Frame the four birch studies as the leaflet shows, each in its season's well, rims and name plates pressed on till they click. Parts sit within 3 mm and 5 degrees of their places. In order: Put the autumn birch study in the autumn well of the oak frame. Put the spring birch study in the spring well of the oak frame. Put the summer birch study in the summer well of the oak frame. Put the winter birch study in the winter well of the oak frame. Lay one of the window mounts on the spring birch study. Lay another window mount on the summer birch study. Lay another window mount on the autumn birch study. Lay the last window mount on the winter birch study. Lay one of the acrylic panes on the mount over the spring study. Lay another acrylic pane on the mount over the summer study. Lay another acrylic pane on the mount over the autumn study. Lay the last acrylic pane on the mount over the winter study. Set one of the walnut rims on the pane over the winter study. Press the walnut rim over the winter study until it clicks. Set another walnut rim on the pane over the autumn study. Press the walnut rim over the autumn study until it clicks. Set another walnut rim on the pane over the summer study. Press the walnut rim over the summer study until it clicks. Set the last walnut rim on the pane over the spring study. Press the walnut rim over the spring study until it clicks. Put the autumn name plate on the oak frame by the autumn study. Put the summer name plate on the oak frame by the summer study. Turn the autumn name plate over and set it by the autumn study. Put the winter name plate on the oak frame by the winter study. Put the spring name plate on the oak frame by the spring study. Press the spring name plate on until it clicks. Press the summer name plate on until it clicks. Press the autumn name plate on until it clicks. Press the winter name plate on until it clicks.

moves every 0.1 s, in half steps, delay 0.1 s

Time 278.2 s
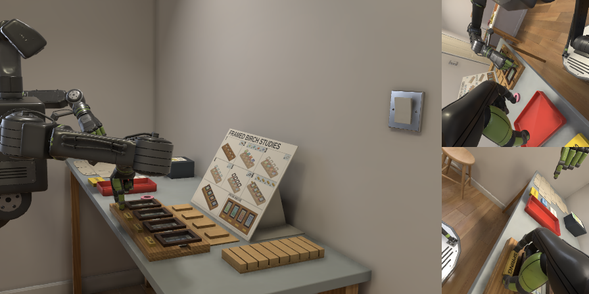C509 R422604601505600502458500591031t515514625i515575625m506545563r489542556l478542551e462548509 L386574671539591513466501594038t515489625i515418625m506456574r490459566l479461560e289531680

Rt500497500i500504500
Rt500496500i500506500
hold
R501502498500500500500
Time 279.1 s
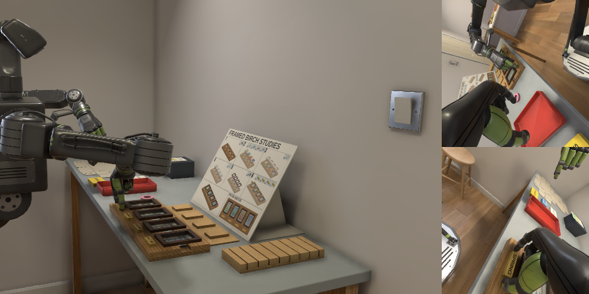C509 R422604601505600503458500591038t515509624i515581625m506545563r489542556l478542551e462548509 L386574671539591513466501594038t515489625i515418625m506456574r490459566l479461560e289531680

hold
Ri500502501
hold
R499498497
R499486497
R499472497502498501500
R502468496507498508500i499500500m500499505r500498503l500499503
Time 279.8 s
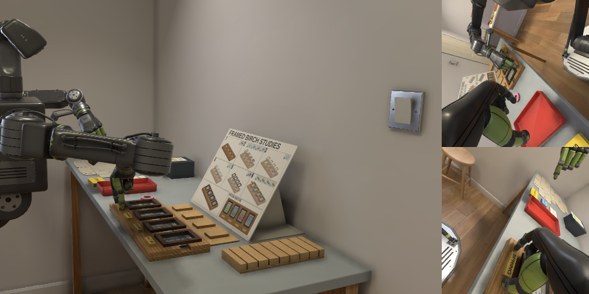C509 R422603601505600502458500591038t515510624i516583625m506545563r489542556l478542551e462548509 L386574671539591513466501594038t515489625i515418625m506456574r490459566l479461560e289531680

R506474496512498512500m500500506r500498506
R507484495515498516500m500500506r501498506l501498506
R505494494516498517500m500500506r500500502
R504500495515498514500m500499505r500500502l500500503
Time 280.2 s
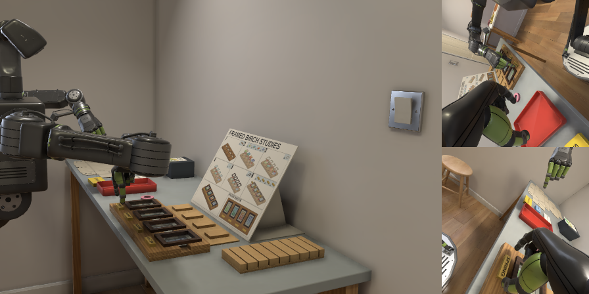C509 R422597601496599510457489590038t515510624i515583625m506544569r490540561l478540555e461548504 L386574671539591513466501594038t515489625i515418625m506456574r490459566l479461560e289531680

R504500497510498511500r500500502l500500502
R503500499505498507500m500500502
R501500498r500500502
Rr500500502l501500501
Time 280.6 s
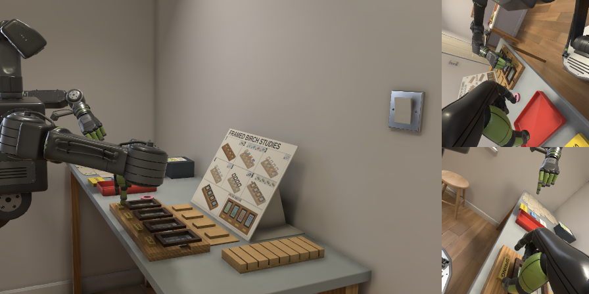C509 R423598601488598518457478588038t515510624i515583625m506543574r490540564l478539558e459552499 L386574671539591513466501594038t515489625i515418625m506456574r490459566l479461560e289531680

hold
Rt500501500i500501500
Rt516509501i501510499m500500505r500500502
Rt542529494i504531493m498511532r500500516l500499506
Rt553552478i506546483m497553551r496526548l496507529
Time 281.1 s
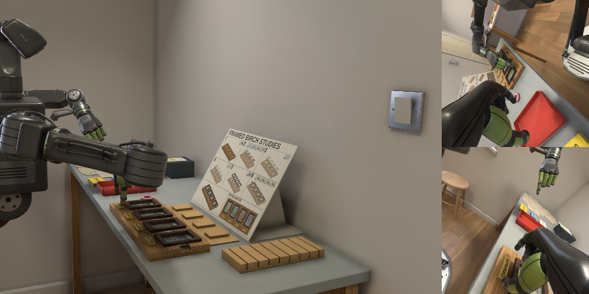C509 R423598600488598518457478588037t518512625i515585625m506543575r490540566l479539559e459552498 L386574671539591513466501594038t515489625i515418625m506456574r490459566l479461560e289531680

Rt537567461i508542479m498597529r493577547l488539544
Rt496569454i508529480m500597493r493597516l479576523
Rt484545469r497574487l484574496
Rt489519485i503505496m501511492l494543483
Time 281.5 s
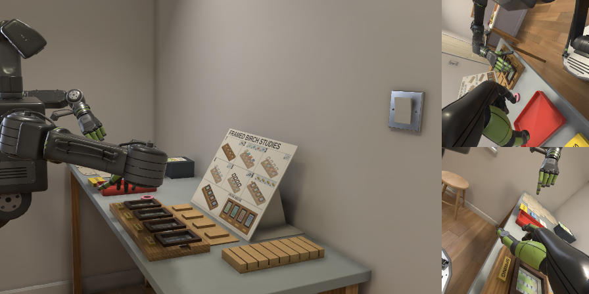C509 R423598600488598518457478588037t572583589i523636604m503633619r483609620l464576606e459552498 L386574671539591513466501594038t515489625i515418625m506456574r490459566l479461560e289531680

Rt498501500i498490509m500491507r500509492l500509493
Rt499485510i491461526m499456520r500481511l500495504
Rt489471514i490430527m500414501r503429513l506463515
Rt477460508i495423514m502410464r507405479l515429497
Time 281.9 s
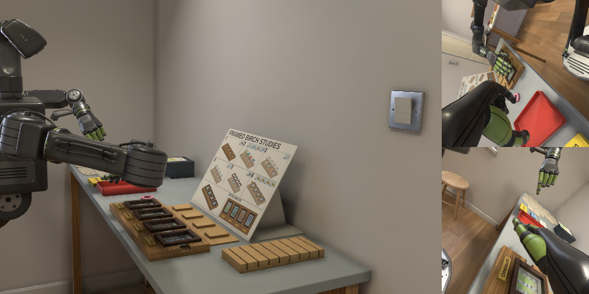C509 R423598600488598518457478588017t558599580i522628612m504633618r483636606l460616591e459552498 L386574671539591513466501594038t515489625i515418625m506456574r490459566l479461560e289531680

R501498498t467456495i499449501m503443453r507428453l517431467
Rt477470493i501477497m502483468r504471454l505460458
Rt486482497l504491472
Rt495495498i500497499m500499494r500500492l503500491
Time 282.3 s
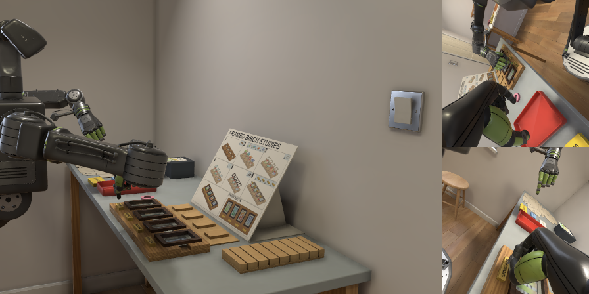C509 R423598600488598518457478588000t527551583i516554626m506544580r490540574l475538570e459552498 L386574671539591513466501594038t515489625i515418625m506456574r490459566l479461560e289531680

R499500497t497497498i501495498m500500495l502500497
R501512498501502498500
R501524498m500500499
R501524498
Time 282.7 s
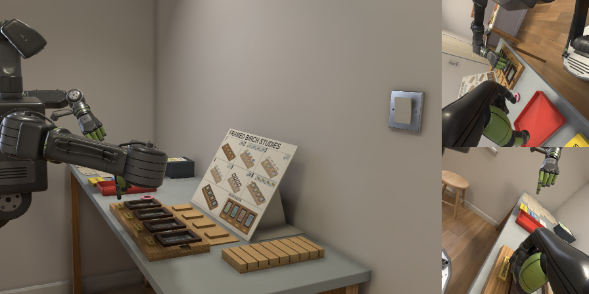C509 R423599601488598519458478588000t521544581i517549624m506544574r490540566l478538560e459552498 L386574671539591513466501594038t515489625i515418625m506456574r490459566l479461560e289531680

R501520498e499506502
R501516498e500500504
R502520496
R502524496i499505502
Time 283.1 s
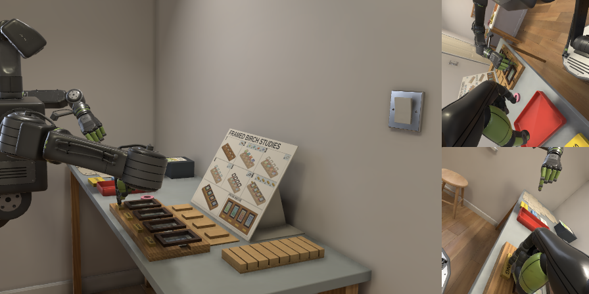C509 R423602601489597519458478588000t521544580i518547624m506544574r490540566l478538560e459554499 L386574671539591513466501594038t515489625i515418625m506456574r490459566l479461560e289531680

R503528495i499501501
R503528495i498505502
Ri499503501
hold
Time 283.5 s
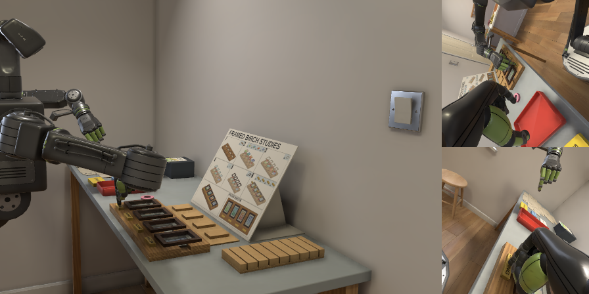C509 R423602601488597520458477588000t521544580i518545624m506544574r490540566l478538560e459554499 L386574671539591513466501594038t515489625i515418625m506456574r490459566l479461560e289531680

Ri499502501
Ri499506502
R503512495i499506502
R506498492i499505502
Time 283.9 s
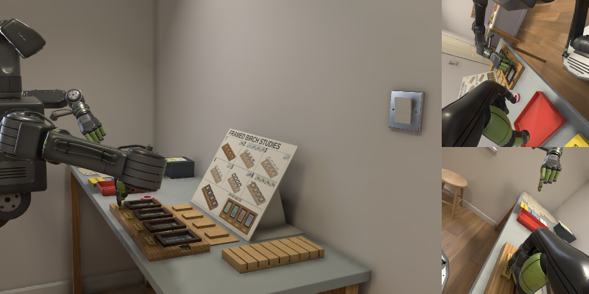C509 R423602601488597521458476588000t521544580i518545623m506544574r490540566l478538560e459554499 L386574671539591513466501594038t515489625i515418625m506456574r490459566l479461560e289531680

R511484481i499503501
R518474462i499502500
R529478436i500499500
R537490418
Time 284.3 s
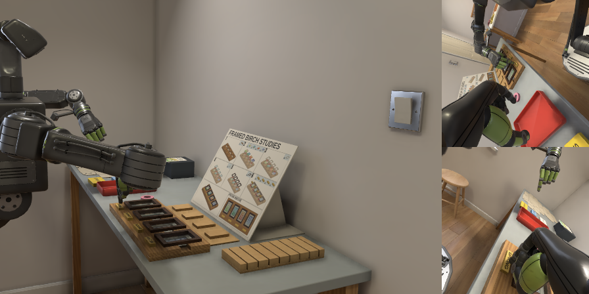C509 R425600597489598519458478588000t521544580i517549625m506544574r490540566l478538560e458552494 L386574672539591513466501594038t515489625i515418625m506456574r490459566l479461560e289531680

R536498420
R532500433
R524498450500500500500
R517498464
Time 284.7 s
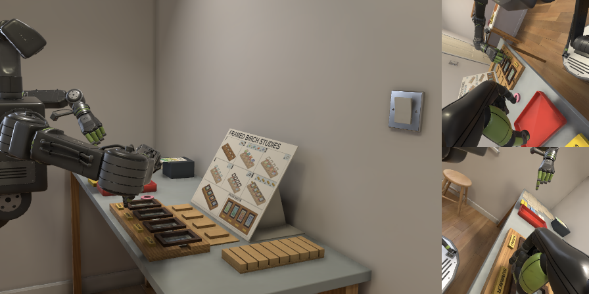C509 R433599581489598519458478588000t521544580i517548625m506544574r490540566l478538560e450551477 L386574671539591513466501594038t515489625i515418625m506456574r490459566l479461560e289531680

R510500480
hold
hold
hold
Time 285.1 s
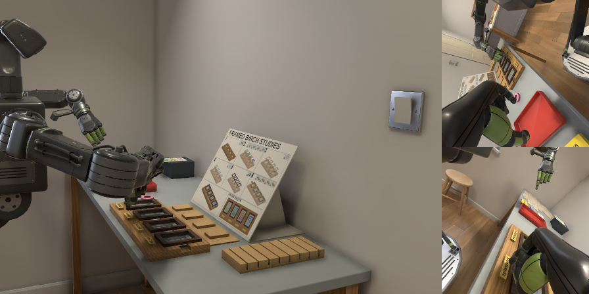C509 R435599576489598519458478588000t521544580i517548625m506544574r490540566l478538560e447550472 L386574671539591513466501594038t515489625i515418625m506456574r490459566l479461560e289531680

hold
R500508500
R502516501499500502500e504500506
R502518501
R500516500
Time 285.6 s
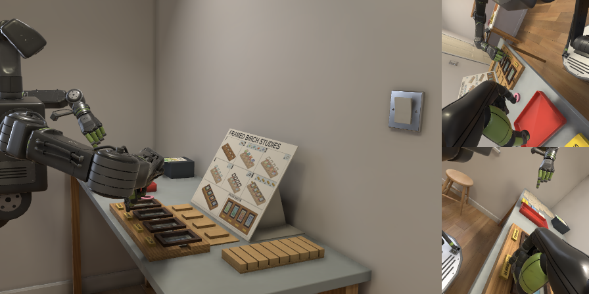C509 R435601576489598519458478588000t521544580i517548625m506544574r490540566l478538560e448551473 L386574671539591513466501594038t515489625i515418625m506456574r490459566l479461560e289531680

R499518497
R500520496498500499500i500499500
R502524496
R502528496i500501500
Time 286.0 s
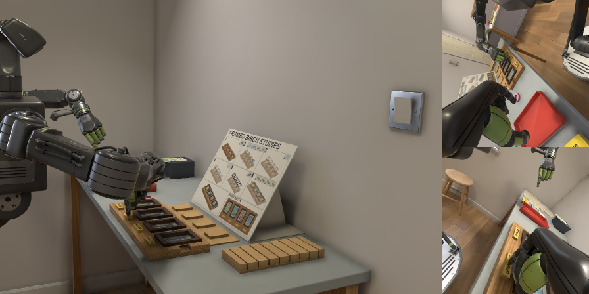C509 R435602576489597519458478588000t521544580i517547624m506544574r490540566l478538560e448551473 L386574671539591513466501594038t515489625i515418625m506456574r490459566l479461560e289531680

R502528496
Ri500502501
Ri500501500
hold
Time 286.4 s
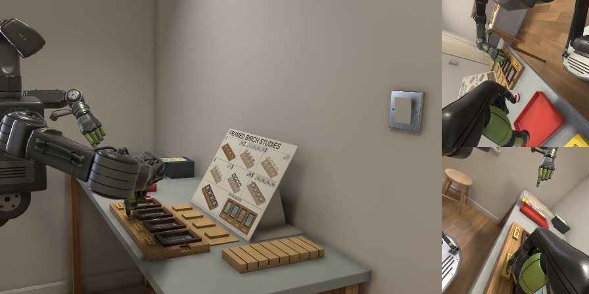C509 R435603577489597520458477588000t521543580i518545624m506544574r490540566l478538560e448552473 L386574671539591513466501594038t515489625i515418625m506456574r490459566l479461560e289531680

R501526494i499503501
R502514492i500501501
R505498489
R510484478i500502501
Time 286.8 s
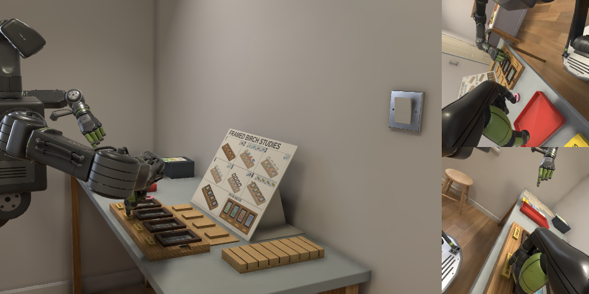C509 R435602576489598519458478588000t521544580i517548625m506544574r490540566l478538560e448551473 L386574671539591513466501594038t515489625i515418625m506456574r490459566l479461560e289531680

R518472462i499501500
R527478440i499500500
R536492422 L499498497
R537498423i500501500
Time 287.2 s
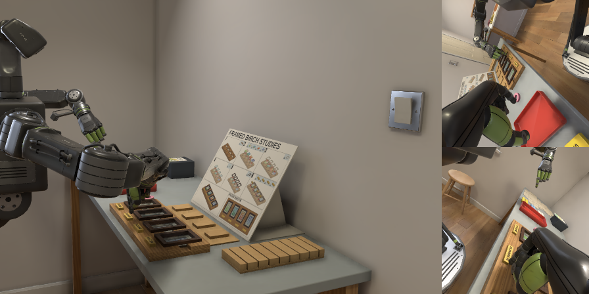C509 R440599566489598518458479588000t521544580i517547624m506544574r490540566l478538560e443549466 L386574671539591513466501594038t515489625i515418625m506456574r490459566l479461560e289531680

R533500432
R524500450498498499500
R516500466i500499500
R510498483i500498500
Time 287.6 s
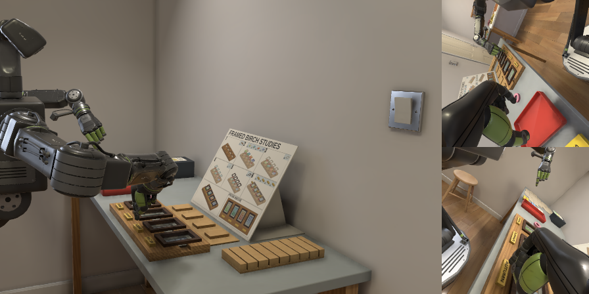C509 R446599553489598518458479588000t521544580i517548624m506544574r490540566l478538560e435546457 L386574671539591513466501594038t515489625i515418625m506456574r490459566l479461560e289531680

Ri500499500
Ri500501500
hold
hold
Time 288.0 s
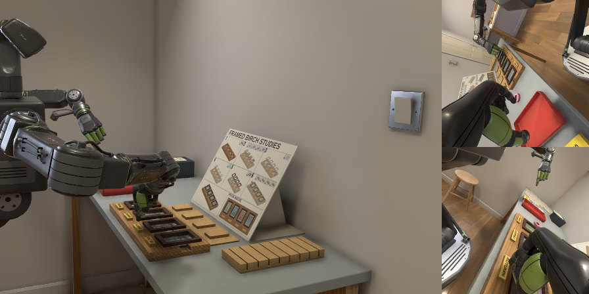C509 R447599551489598517457480588000t521544580i518546624m506544574r490540566l478538560e434546457 L386574671539591513466501594038t515489625i515418625m506456574r490459566l479461560e289531680

Ri500502501
R499500502i500502501
hold
hold
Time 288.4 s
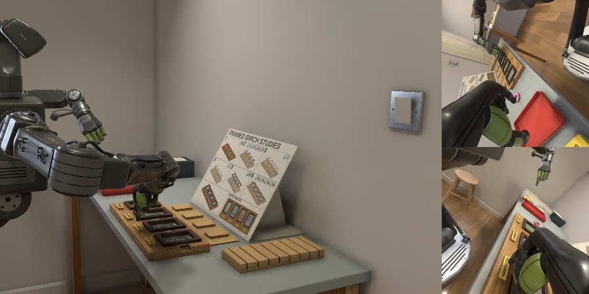C509 R447599551489598517457480588000t521544580i518547624m506544574r490540566l478538560e434546457 L386574671539591513466501594038t515489625i515418625m506456574r490459566l479461560e289531680

hold
R501508498502502501500
R502518496
R502520496
R500518500
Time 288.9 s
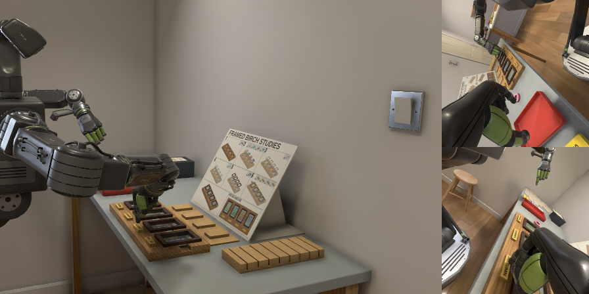C509 R447601551489598518458479588000t521544580i518547624m506544574r490540566l478538560e434546456 L386574671539591513466501594038t515489625i515418625m506456574r490459566l479461560e289531680

R500516500
R501520498i499501500
R501524498i499502501
R502528496
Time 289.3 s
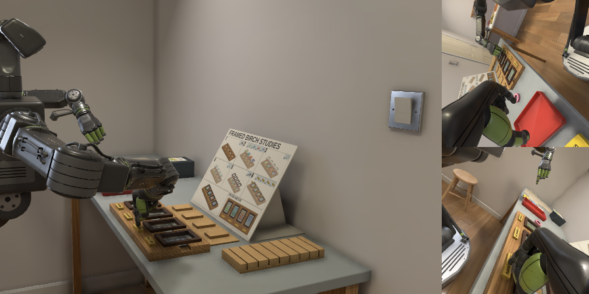C509 R447602551489598519458478588000t521544580i518546624m506544574r490540566l478538560e434547457 L386574671539591513466501594038t515489625i515418625m506456574r490459566l479461560e289531680

R502528496i499503501
Ri499504501
hold
hold
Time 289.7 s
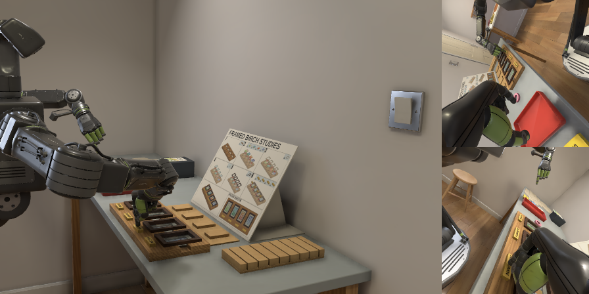C509 R447602552489597519458478588000t521544580i518545623m506544574r490540566l478538560e434547457 L386574671539591513466501594038t515489625i515418625m506456574r490459566l479461560e289531680

R503514495i499503501
R504498491i499504502
R512484479i499504502
R520474463
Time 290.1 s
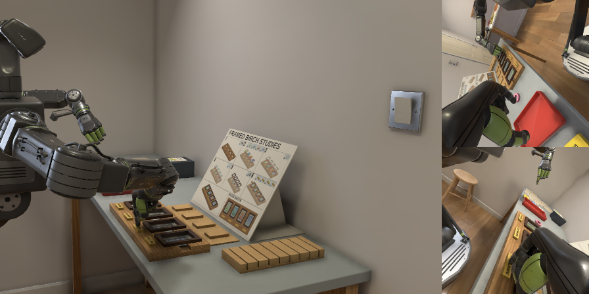C509 R447602551489598518458479588000t521544580i517548625m506544574r490540566l478538560e434547457 L386574671539591513466501594038t515489625i515418625m506456574r490459566l479461560e289531680

R529480441i500499500
R536490422i500498499
R537496423
R533500432
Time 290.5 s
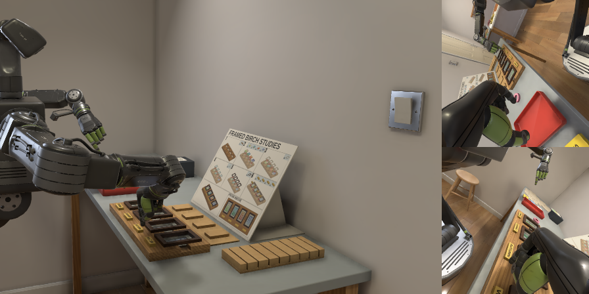C509 R453599539489598518458479588000t521544580i517548625m506544574r490540566l478538560e428543452 L386574671539591513466501594038t515489625i515418625m506456574r490459566l479461560e289531680

R524500450
R519498465
R510498483
R503500495
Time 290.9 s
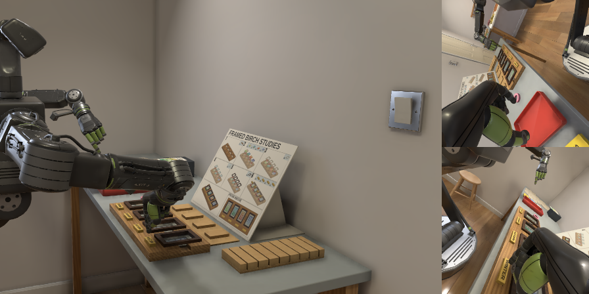C509 R459598527489598519458479588000t521544580i517548624m506544574r490540566l478538560e424542449 L386574671539591513466501594038t515489625i515418625m506456574r490459566l479461560e289531680

hold
hold
R501508503
R501518503497498501500
R502520501
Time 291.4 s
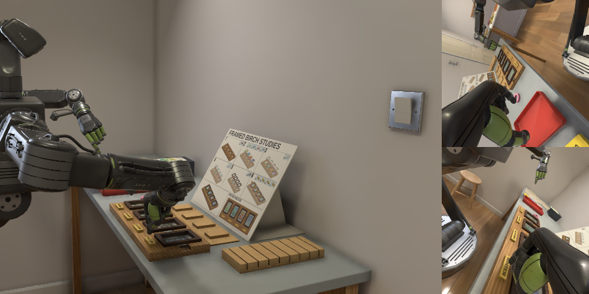C509 R459599526489598518458479588000t521544580i517548624m506544574r490540566l478538560e424542449 L386574671539591513466501594038t515489625i515418625m506456574r490459566l479461560e289531680

R502518501500500500500
R502516501
R500518500i499503501
R501524498
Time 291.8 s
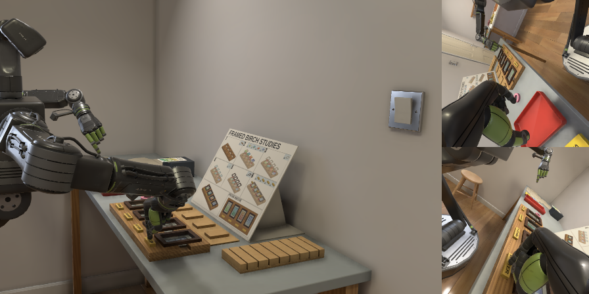C509 R459602527489598518458479588000t521544580i517547624m506544574r490540566l478538560e425543450 L386574671539591513466501594038t515489625i515418625m506456574r490459566l479461560e289531680

R502528496i499504502
R502528496
Ri499504502
hold
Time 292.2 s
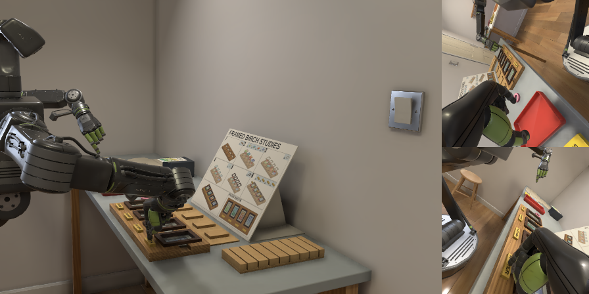C509 R459603527489598518458479588000t521544580i518545623m506544574r490540566l478538560e425543450 L385574671539591513466501594038t515489625i515418625m506456574r490459566l479461560e289531680

Ri499504501
R501524498
R501512498
R501496498
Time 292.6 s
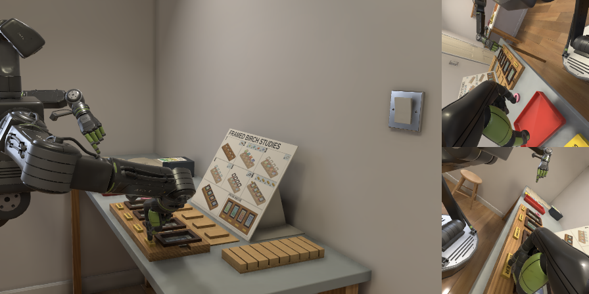C509 R459603527489598518458479588000t521543580i518544623m506544574r490540566l478538560e425543450 L386574671539591513466501594038t515489625i515418625m506456574r490459566l479461560e289531680

R501470498i499505502
R500444500502500496500
R494430499502498486500i500502501
R489428499501498476500
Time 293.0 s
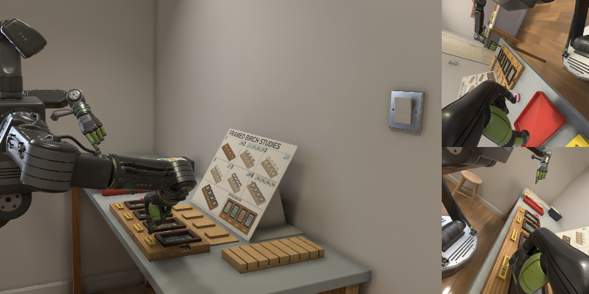C509 R459597526490598518458479588000t521544580i517548625m506544574r490540566l478538560e424541449 L386574671539591513466501594038t515489625i515418625m506456574r490459566l479461560e289531680

R487436498501498470500e458482476
R487446496503496466500e452488475
R487450496503496466500e453492477
R490454497503498466500
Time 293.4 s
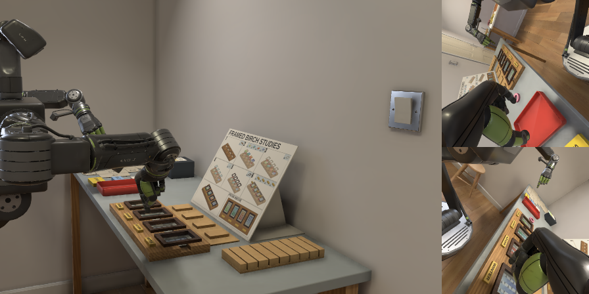C509 R457583526511598519452489587000t521544580i518548625m506544574r490540566l478538560e415538445 L386574671539591513466501594038t515489625i515418625m506456574r490459566l479461560e289532680

R492460498503498470500
R492468498502498477500
R494476499502498483500
R496482498502498487500
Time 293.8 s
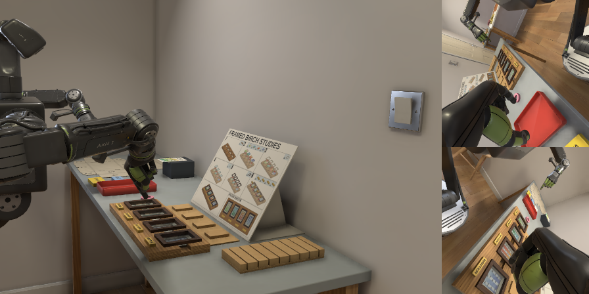C509 R455574525533592521449498586000t521544580i518548625m506544574r490540566l478538560e406536441 L386574671539591513466501594038t515489625i515418625m506456574r490459566l479461560e289531680

R500490500
R502496501501500498500
hold
hold
